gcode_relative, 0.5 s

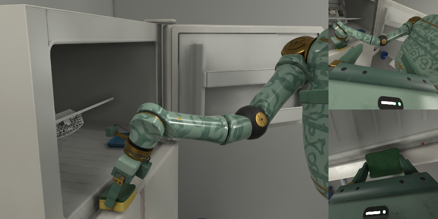R 631 -271 -12, 29 -31 -91, -71 -71 1, 81. L 384 116 276, -28 -94 -19, -96 27 4, 110. Camera 880 424 365, -47 -85 -22, -88 48 0

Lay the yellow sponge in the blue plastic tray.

T1 G91 G1 X-64.8 Y-67.6 Z0.7 A0.0 B0.0 C0.0 S80.0
T2 G91 G1 X0.2 Y0.3 Z-0.1
